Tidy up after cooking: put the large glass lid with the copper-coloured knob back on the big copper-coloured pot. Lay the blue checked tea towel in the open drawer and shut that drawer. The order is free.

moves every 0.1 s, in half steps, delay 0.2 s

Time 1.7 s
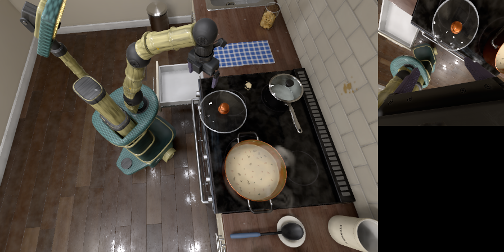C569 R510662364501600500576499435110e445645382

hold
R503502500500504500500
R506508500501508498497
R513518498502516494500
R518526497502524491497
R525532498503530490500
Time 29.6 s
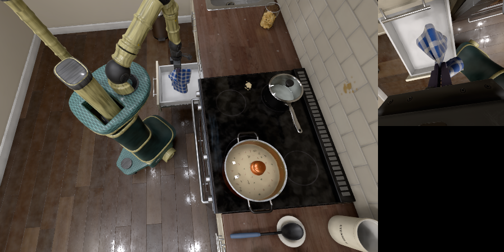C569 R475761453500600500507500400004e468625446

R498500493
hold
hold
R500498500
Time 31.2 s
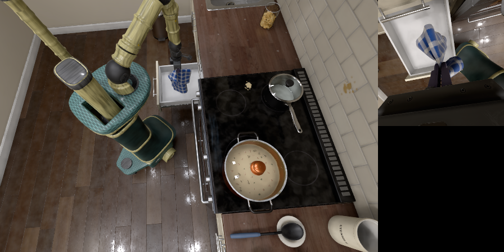C569 R475761452500600500508500400004e468624446

hold
hold
hold
hold
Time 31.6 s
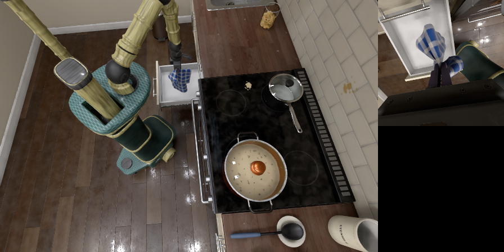C569 R475761452500600500508500400004e468624446

hold
hold
hold
hold
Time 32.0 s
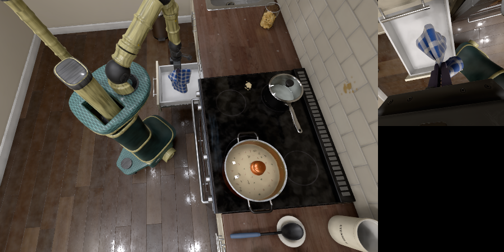C569 R475761452500600500508500400004e468624446

hold
hold
hold
hold
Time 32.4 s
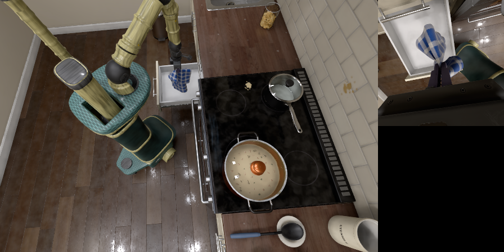C569 R475761452500600500508500400004e468624446

hold
hold
hold
hold
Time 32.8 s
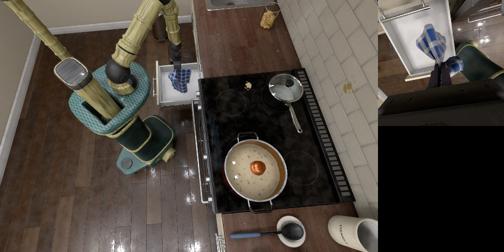C569 R475761452500600500508500400004e468624446

hold
hold
R500500500
R500506500e500508500
R500520500e500520500
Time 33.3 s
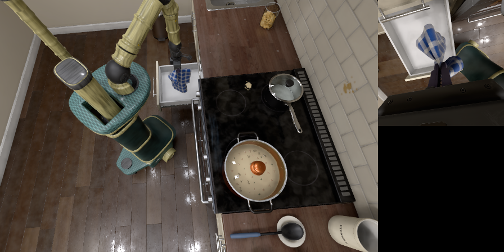C569 R475761452500600500508500400004e468624446

R500534500e500534500
R500546500e500546503
R500554500e503554505
R500548500e503548503
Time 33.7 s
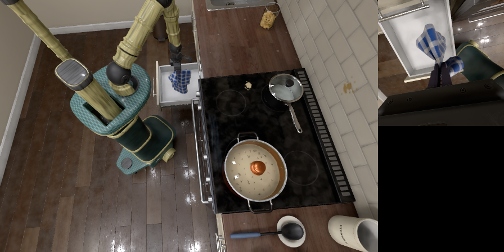C569 R475767452500600500508500400004e468632446

R500540500e500540500
R500538500e500540500
R500538500e500538500
R500536500e498536499
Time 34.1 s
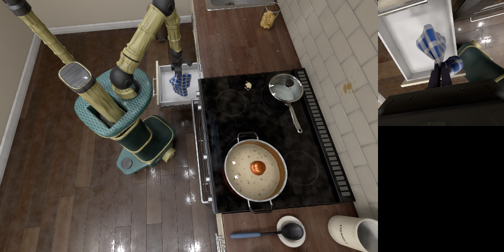C569 R475778452500600500508500400004e469642447

R498538499e498538499
R498536499e498538499
R500528500e495528496
Re494514495
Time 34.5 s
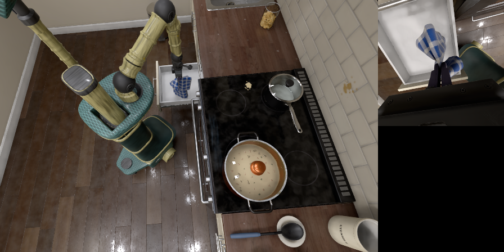C569 R475786452500600500508500400004e468650446

hold
R500500500
hold
hold
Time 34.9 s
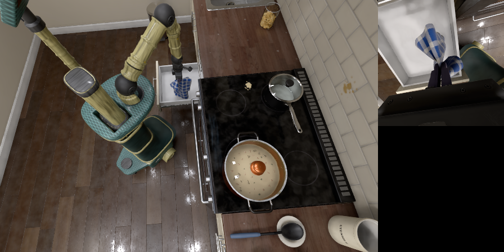C569 R475788452500600500508500400004e468652446

hold
hold
hold
hold
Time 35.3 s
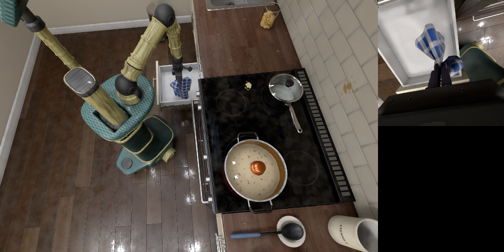C569 R475788452500600500508500400004e468652446

hold
R502514501
R500532506
R499554520
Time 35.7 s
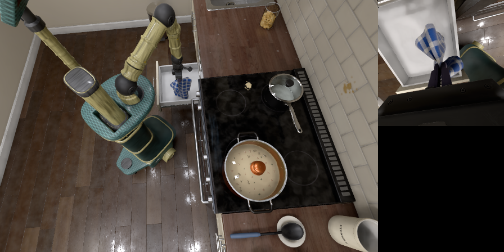C569 R475789452500600500508500400004e468653446

R497566531
R496568544
R497562553501500498500
R496556557
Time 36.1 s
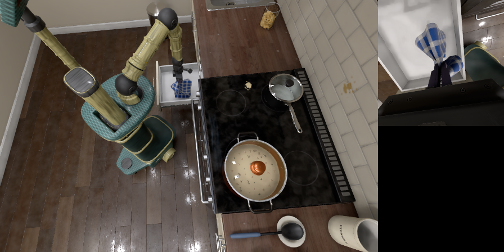C569 R475801457500600499508499400004e470666454

R494554559
R494554559
R496556560
R496556560
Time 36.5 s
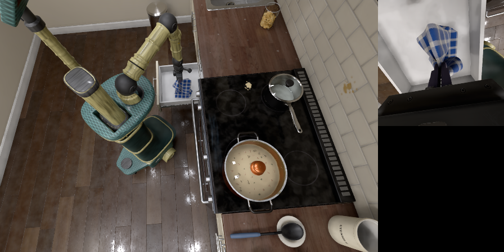C569 R473815471500600500507500400004e466679463

R496556560
R494554559
R494554559
R496556560
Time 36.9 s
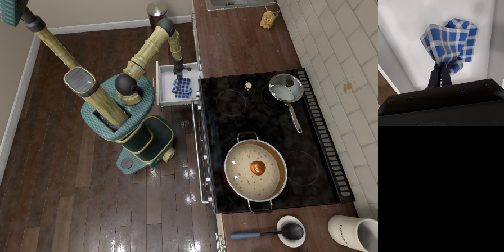C569 R473826483500600500507500400004e461692470

R496554557
R496542544
R498528530
R498512517
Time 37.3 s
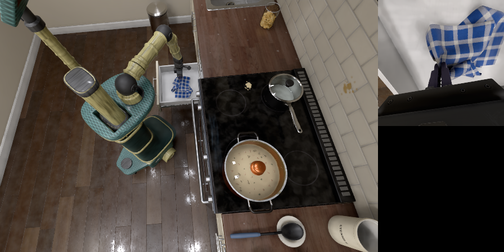C569 R472838495500600500507500400004e456706475

hold
R500498500
R500500500500500500500
hold
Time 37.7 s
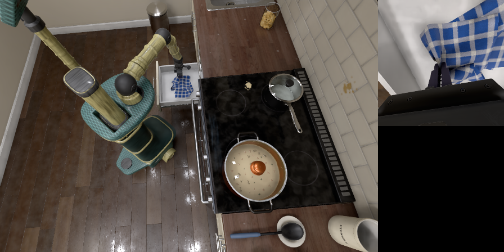C569 R471840498500600500507500400004e455709475

R499498502500500500540
R500498503500500500540
R500496503500500500538
R499484502
